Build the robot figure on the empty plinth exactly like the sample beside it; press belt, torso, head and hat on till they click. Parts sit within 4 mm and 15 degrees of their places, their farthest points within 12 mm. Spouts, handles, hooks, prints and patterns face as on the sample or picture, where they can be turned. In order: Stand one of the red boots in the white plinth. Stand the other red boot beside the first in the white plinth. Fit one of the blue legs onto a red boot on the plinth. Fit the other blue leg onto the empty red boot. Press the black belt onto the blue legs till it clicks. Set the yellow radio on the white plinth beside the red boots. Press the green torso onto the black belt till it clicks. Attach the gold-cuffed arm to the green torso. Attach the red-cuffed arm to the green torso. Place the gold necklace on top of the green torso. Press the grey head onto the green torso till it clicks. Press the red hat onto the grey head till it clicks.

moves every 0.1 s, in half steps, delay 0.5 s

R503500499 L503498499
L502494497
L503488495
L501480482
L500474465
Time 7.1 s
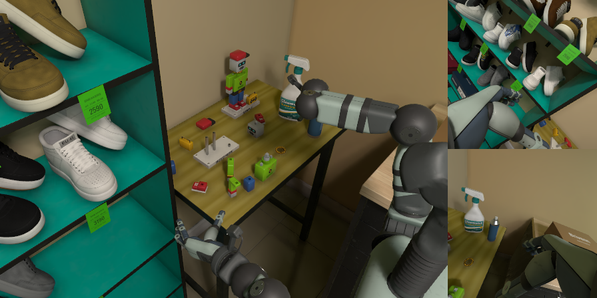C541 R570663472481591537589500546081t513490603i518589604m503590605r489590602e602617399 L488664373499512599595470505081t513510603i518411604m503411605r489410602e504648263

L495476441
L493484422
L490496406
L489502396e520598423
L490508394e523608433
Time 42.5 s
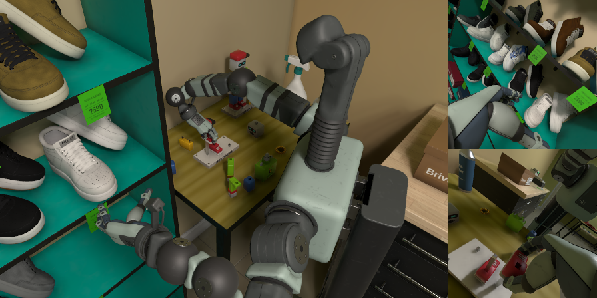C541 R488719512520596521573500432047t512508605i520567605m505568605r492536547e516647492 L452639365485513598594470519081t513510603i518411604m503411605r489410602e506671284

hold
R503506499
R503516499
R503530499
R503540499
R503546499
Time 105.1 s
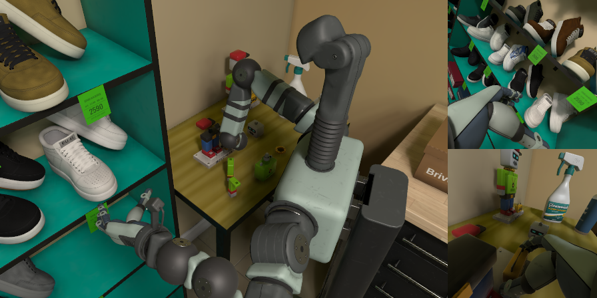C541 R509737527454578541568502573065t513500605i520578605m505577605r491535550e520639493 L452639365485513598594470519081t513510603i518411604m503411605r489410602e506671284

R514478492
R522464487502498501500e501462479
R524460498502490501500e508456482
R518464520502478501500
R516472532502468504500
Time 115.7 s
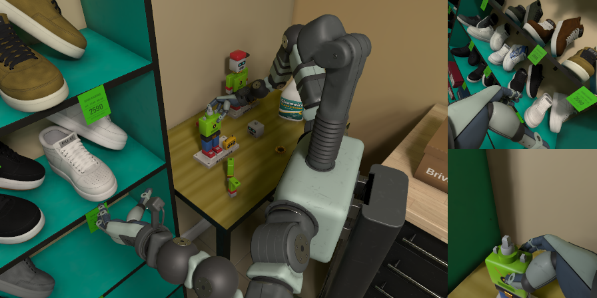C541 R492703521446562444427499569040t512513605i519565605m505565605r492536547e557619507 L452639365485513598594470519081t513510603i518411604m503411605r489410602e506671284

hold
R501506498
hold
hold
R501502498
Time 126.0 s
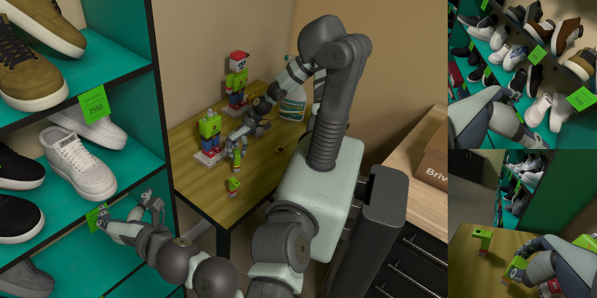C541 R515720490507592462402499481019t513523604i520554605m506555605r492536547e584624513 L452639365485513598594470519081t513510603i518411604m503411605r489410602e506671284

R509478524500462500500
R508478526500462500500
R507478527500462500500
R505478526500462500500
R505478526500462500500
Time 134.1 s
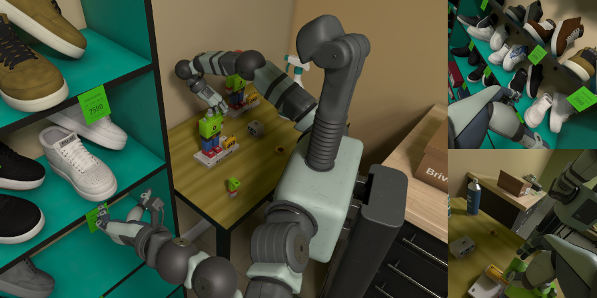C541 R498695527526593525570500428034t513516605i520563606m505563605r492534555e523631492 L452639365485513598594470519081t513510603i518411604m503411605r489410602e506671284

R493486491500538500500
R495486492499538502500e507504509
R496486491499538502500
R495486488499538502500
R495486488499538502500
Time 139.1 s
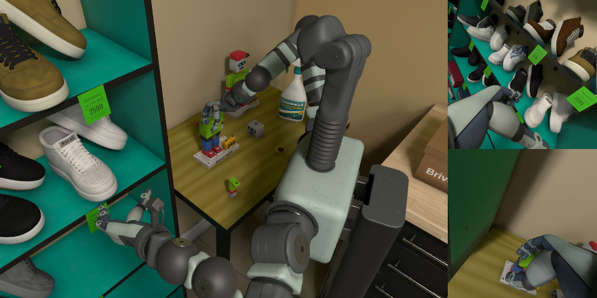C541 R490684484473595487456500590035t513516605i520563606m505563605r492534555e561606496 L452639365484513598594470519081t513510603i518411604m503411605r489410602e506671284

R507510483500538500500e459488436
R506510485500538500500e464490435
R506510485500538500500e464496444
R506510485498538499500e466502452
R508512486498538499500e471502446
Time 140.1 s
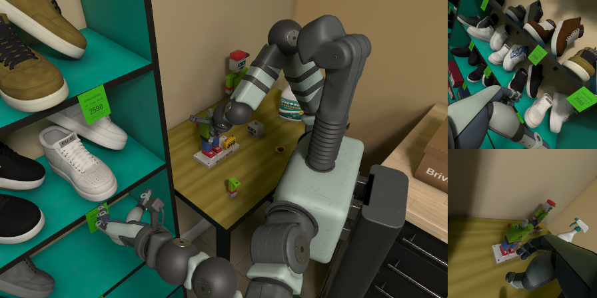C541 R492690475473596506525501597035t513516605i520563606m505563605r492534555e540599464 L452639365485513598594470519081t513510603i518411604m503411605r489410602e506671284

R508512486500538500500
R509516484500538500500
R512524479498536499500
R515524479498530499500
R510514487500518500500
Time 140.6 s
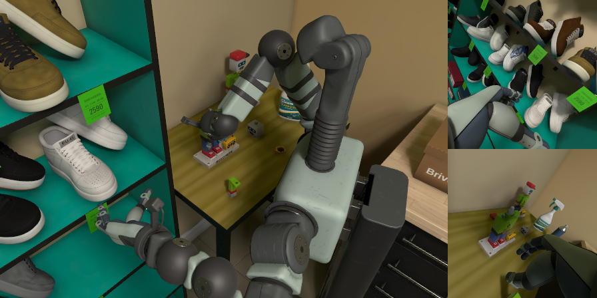C541 R493693472477596514557501582035t513516605i520563606m505563605r492534555e533602454 L452639365485513598594470519081t513510603i518411604m503411605r489410602e506671284

R506504497500506500500
hold
hold
hold
hold
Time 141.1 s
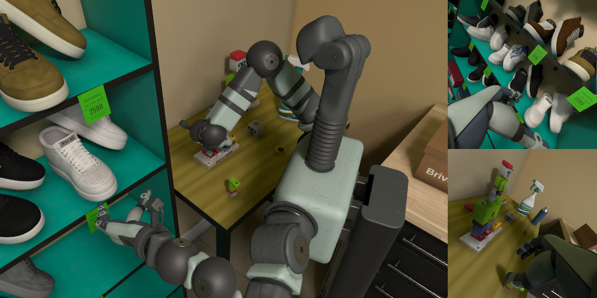C541 R495698467483597520578501563035t513516605i520563606m505563605r492534555e526607453 L452639365485513598594470519081t513510603i518411604m503411605r489410602e506671284

R501498503
hold
hold
hold
R520532482500508500500
R536564466500516500500
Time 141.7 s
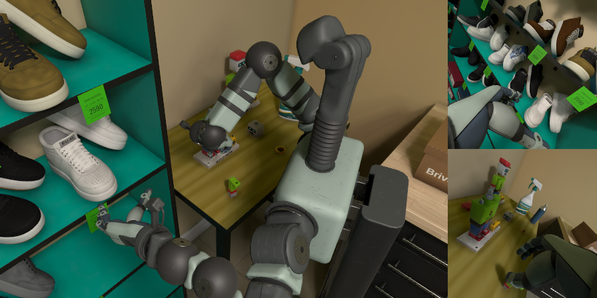C541 R495698467483597520578501562035t513516605i520563606m505563605r492534555e526607453 L452639365485513598594470519081t513510603i518411604m503411605r489410602e506671284

R547580467500512500500
R552580479
R550568494
R543552507
R530532508
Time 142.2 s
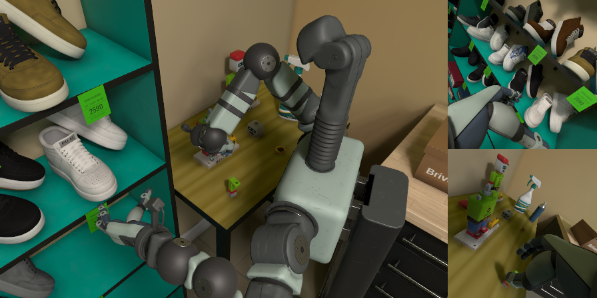C541 R499704464484597521581501558035t513516605i520563606m505563605r492534555e523610454 L452639365485513598594470519081t513510603i518411604m503411605r489410602e506671284

R518518508
R509508505
hold
R504500500
hold
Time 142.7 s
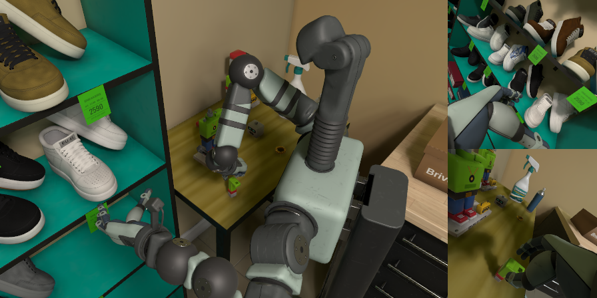C541 R510721462485597521583501556035t513516605i520563606m505563605r492534555e516619459 L452639365485513598594470519081t513510603i518411604m503411605r489410602e506671284

hold
R502504501
R501508503498498499500
R501516503
R501520503
R501518503
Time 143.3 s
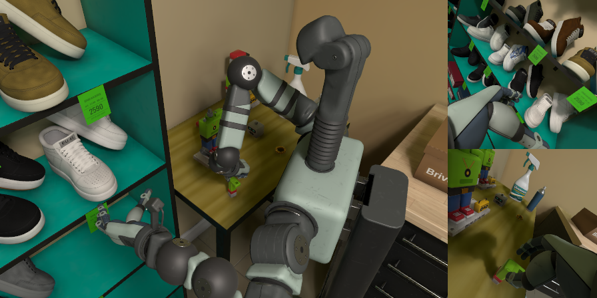C541 R511722463485597521583501556035t513516605i520563606m505563605r492534555e515620459 L452639365485513598594470519081t513510603i518411604m503411605r489410602e506671284

R501512503
R503506502
hold
hold
hold
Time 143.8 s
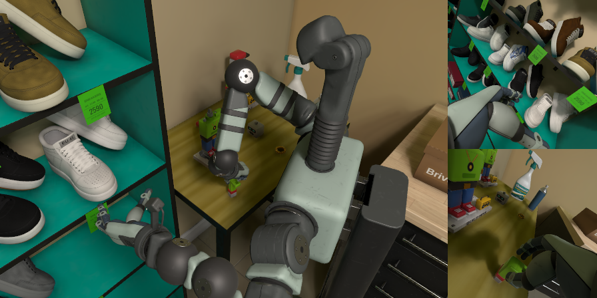C541 R510726463485597520582501557035t513516605i520563606m505563605r492534555e513623459 L452639365485513598594470519081t513510603i518411604m503411605r489410602e506671284

Rt500504500i500495500m500497500
Rt500506500i500494500m500495500
Ri500494500
Rt500505500i500494500m500495500
Rt500505500i500494500m500495500
Rt500505500i500493500m500495500
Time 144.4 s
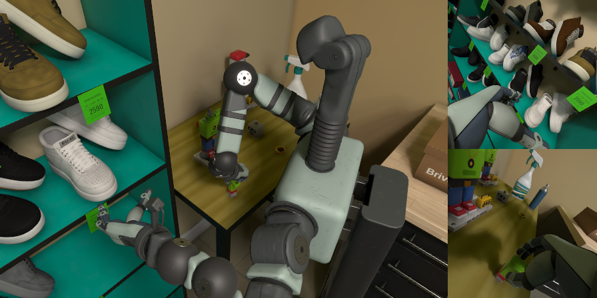C541 R510727463485597520582501557034t513516605i520562606m505563605r492534555e513624459 L452639365485513598594470519081t513510603i518411604m503411605r489410602e506671284

Rt500500499i500499499m500495500
R502500501t500505498i500496498m500499499
Rt501512497i499494498m500497498r500500498
Rt502518495i499492498m500496497
Rm500494498r500500497
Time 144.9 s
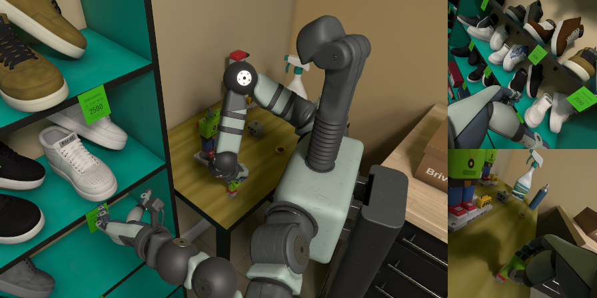C541 R510727463485597520582501557021t512522605i520555606m505556605r492534555e513624459 L452639365485513598594470519081t513510603i518411604m503411605r489410602e506671284

Rt502515496i499491498
Ri498491497r500500498
Rr500500498
hold
R503494502r500500498
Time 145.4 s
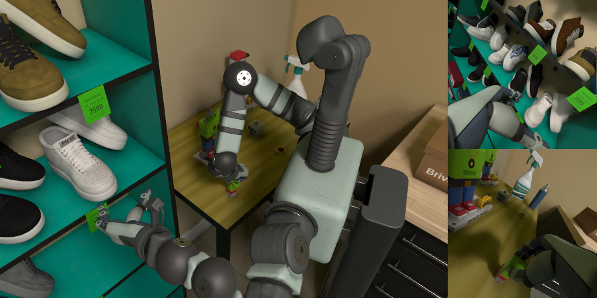C541 R510727463485597520582501557019t512523604i520554606m505555605r492534553e513624459 L452639365485513598594470519081t513510603i518411604m503411605r489410602e506671284

R503488502
R501476503500498500500r500500498
R497462510500494500500
R494456518500484500500
R490458524500474500500r500501499
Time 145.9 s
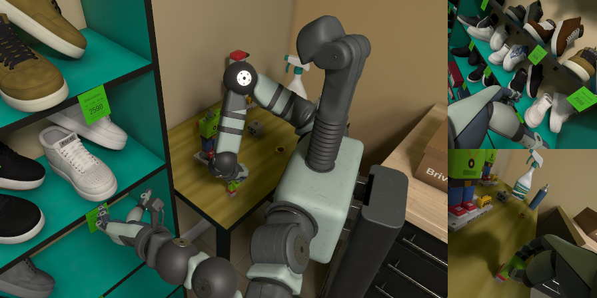C541 R510726463485597520582501557019t512523604i520554606m505555605r492534551e513624459 L452639365485513598594470519081t513510603i518411604m503411605r489410602e506671284

R486462527500466500500
R485468529502464501500
R487472530502464501500
R487472530500464500500r500501499
R484472530500462500500e528476519
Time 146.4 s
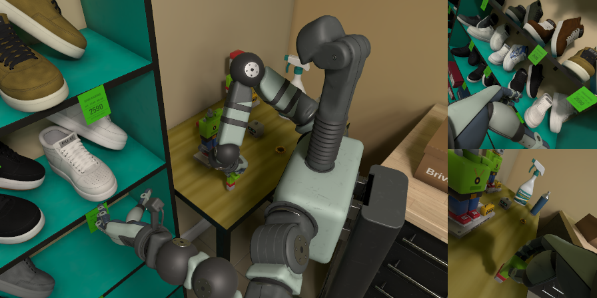C541 R508717466483597518575501566019t512523604i519554606m505555605r492534549e519616459 L452639365485513598594470519081t513510603i518411604m503411605r489410602e506671284

R483474532500462500500
R485476533500464500500
R485476533500464500500
R483474532499464502500
R483476532499464502500
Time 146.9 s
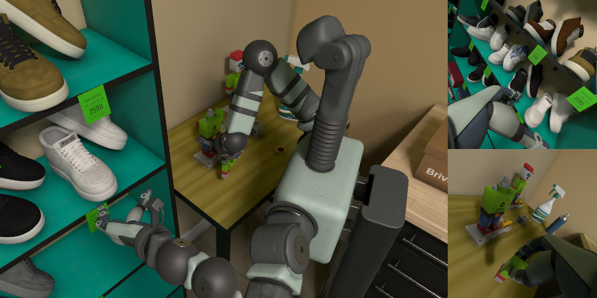C541 R503710473478597512549501587019t512523604i519554606m505555605r492536547e526608461 L452639365485513598594470519081t513510603i518411604m503411605r489410602e506671284

R483478532500464500500
R483478532502464501500
R482478534502462501500
R482478534500462500500
R481478535500462500500
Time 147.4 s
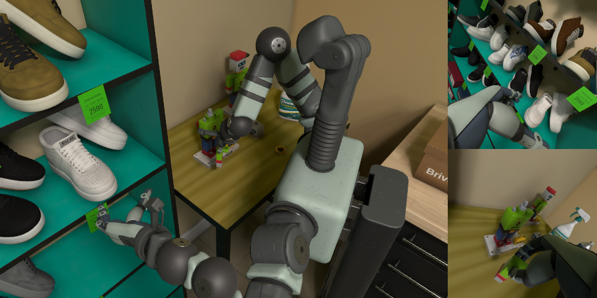C541 R497703482474597502514501599019t512523604i519554606m505555605r492536547e536603469 L452639365485513598594470519081t513510603i518411604m503411605r489410602e506671284

R482480534500464500500
R482482534500464500500
R482482534498462499500
R481482535500462500500e559528565
R481484535499464502500
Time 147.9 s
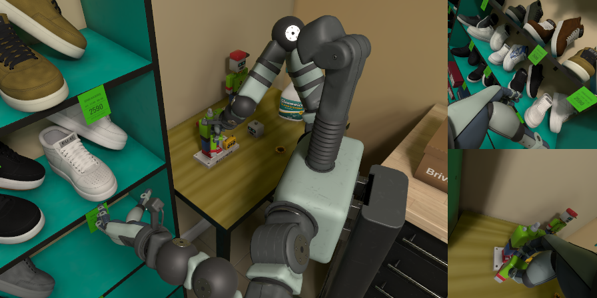C541 R492698490474597495483501599019t512523604i519554606m505555605r492536547e548601481 L452639365485513598594470519081t513510603i518411604m503411605r489410602e506671284

R481486535500464500500
R479486536500462500500
R479492536500464500500
R479498536500470500500
R483506529502478501500
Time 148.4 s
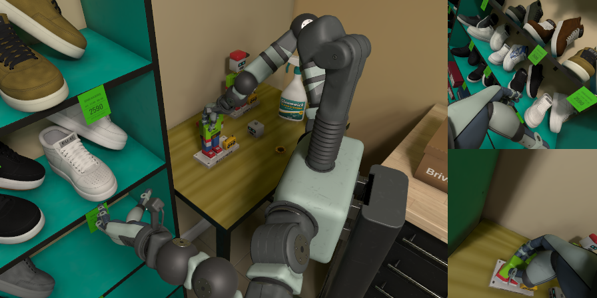C541 R487693498477596486452501588019t512523604i519554606m505555605r492536547e562607497 L452639365485513598594470519081t513510603i518411604m503411605r489410602e506671284

R489510519
R497510510
hold
hold
hold
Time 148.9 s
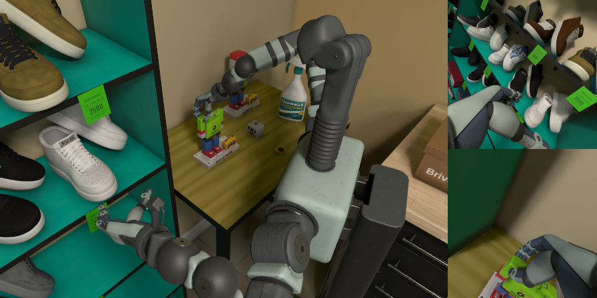C541 R481692508482596481429501571019t512523604i519554606m505555605r492536547e569615506 L452639365485513598594470519081t513510603i518411604m503411605r489410602e506671284

hold
hold
R500498500500498500500
R501498498
hold
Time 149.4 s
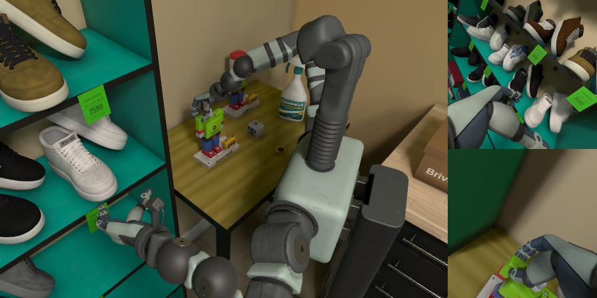C541 R480694509482596481429500570019t512523604i519554606m505555605r492536547e569616507 L452639365485513598594470519081t513510603i518411604m503411605r489410602e506671284

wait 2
R504500500500502500500
R506500501500506500500
R505502503503510499500
R505504503503510499500
R506506501503508499500
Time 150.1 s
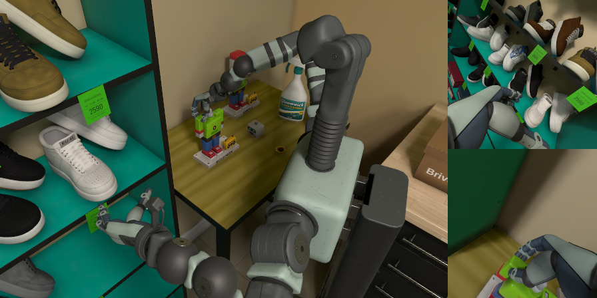C541 R480693509482597481428500570019t512523604i519554606m505555605r492536547e569616507 L452639365485513598594470519081t513510603i518411604m503411605r489410602e506671284

R506508501
R503510502
R502510501
R502508501
R503508499t503515496i500492498m500493497
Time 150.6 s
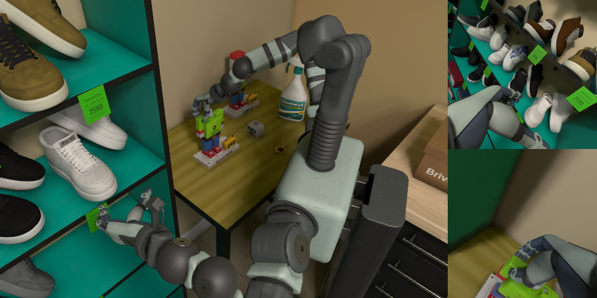C541 R481694509481597484433499574019t512523604i519554606m505555605r492536547e567615506 L452639365485513598594470519081t513510603i518411604m503411605r489410602e506671284

R503508499
R503506499
R503506499
hold
hold
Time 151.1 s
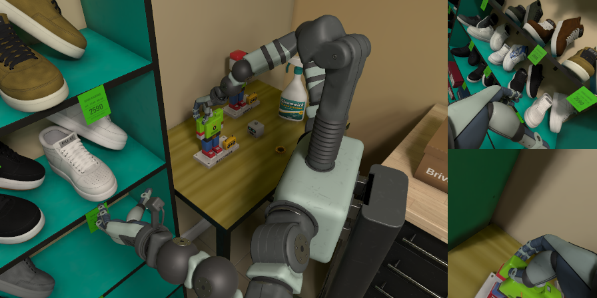C541 R481697510481597484434499575019t512523604i520554606m505555605r492536547e566616507 L452639365485513598594470519081t513510603i518411604m503411605r489410602e506671284

R502500501500500500500
hold
hold
hold
hold
hold
